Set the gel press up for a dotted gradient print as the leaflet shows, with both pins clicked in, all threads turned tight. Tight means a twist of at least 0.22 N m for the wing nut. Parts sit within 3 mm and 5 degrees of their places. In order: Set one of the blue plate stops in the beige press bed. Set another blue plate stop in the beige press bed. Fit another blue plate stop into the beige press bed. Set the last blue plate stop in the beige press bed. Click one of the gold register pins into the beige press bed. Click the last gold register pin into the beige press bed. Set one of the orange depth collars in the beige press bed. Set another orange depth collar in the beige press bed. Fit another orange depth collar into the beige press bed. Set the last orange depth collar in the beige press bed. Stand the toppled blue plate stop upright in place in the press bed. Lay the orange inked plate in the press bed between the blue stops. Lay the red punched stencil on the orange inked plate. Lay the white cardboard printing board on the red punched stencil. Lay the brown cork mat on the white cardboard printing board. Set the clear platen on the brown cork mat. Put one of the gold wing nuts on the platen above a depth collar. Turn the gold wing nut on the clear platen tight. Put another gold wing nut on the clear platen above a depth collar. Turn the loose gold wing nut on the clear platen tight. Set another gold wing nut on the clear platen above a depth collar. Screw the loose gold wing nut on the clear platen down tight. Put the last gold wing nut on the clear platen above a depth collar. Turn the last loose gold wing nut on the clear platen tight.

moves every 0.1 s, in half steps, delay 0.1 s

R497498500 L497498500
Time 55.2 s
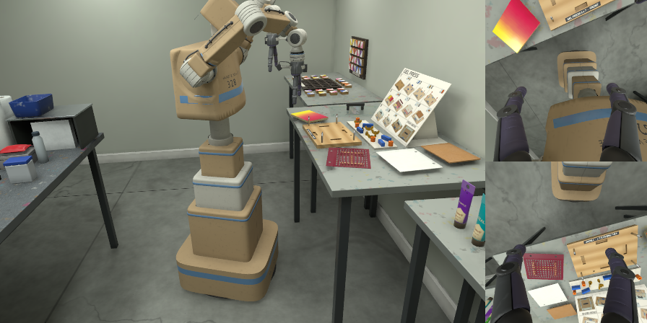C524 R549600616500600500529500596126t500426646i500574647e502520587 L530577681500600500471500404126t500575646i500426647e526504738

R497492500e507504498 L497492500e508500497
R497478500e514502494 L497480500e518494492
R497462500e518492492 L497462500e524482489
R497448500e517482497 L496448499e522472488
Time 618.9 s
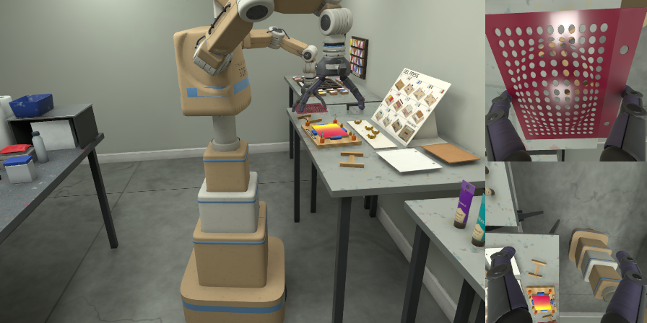C524 R555582498499600500400499499126t500413638i500587638e502506495 L583645727500600500400500499126t500588637i500411637e536548735

L506442473500532500500
L507464466500538500500
L509478464500538500500t500475510i500543513
L509488464500540500500t500476510i500541513
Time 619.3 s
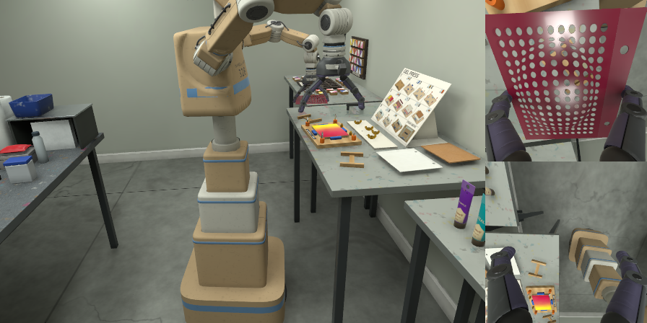C524 R555582498499600500400499499126t500413638i500587638e502506496 L584633722500600500402500518126t500589637i500412637e536541734

L510494466500540500500
L510496466500540500500
L509496464500540500500t500475510i500544513
L507496466500540500500
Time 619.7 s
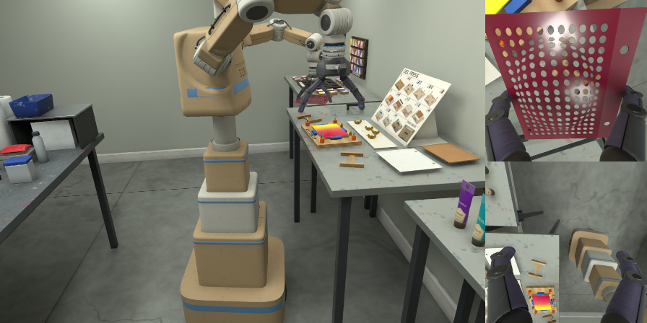C524 R556582498499600500400499499126t500413638i500587638e502506496 L587632715500600500411500546126t500589637i500411637e540539730

L507496466500540500500
L507496466500538500500i500546512
L507496466500538500500
L509496464499540499500t500474511i500547513
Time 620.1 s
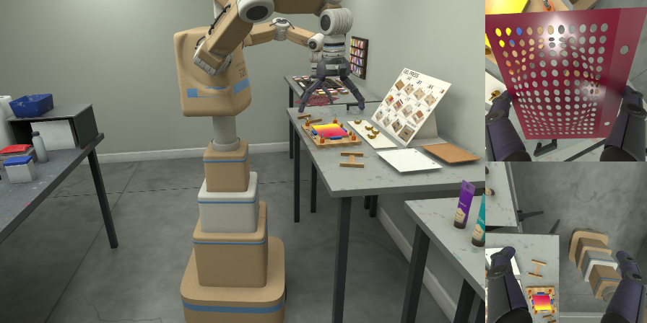C524 R555582498499600500400499499126t500413638i500587638e502506495 L589632708500600500428500569126t500589637i500412637e543538725

L507496466499540499500t500471511i500549512
L507496466500540500500t500469512i500552512
L506496464500540500500t500470511i500551512
L504496466500540500500i500550512
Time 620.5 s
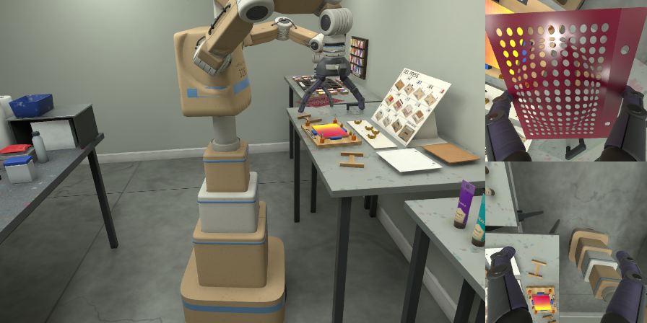C524 R555582498499600500400499499126t500413638i500587638e502506495 L591631701500600500450500587126t500589636i500413637e546538721

L503496467500538500500t500471511
L501496466500538500500
L499498466500540500500
L499498466499540499500
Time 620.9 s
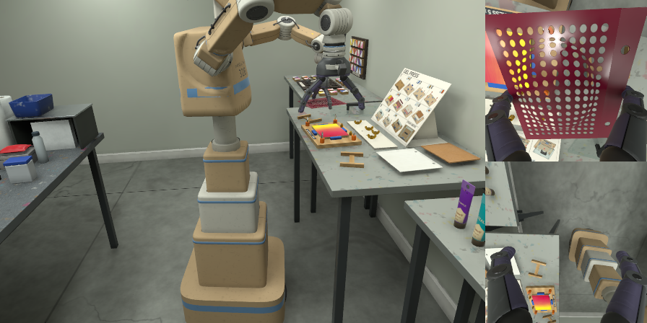C524 R555582498499600500400499499126t500413638i500587638e502506495 L592631693500600500476500597126t500589636i500412637e548537715

L499496466499538499500
L496496466500540500500
L496498466500540500500t500472511i500549512e510508477
L494498468500540500500
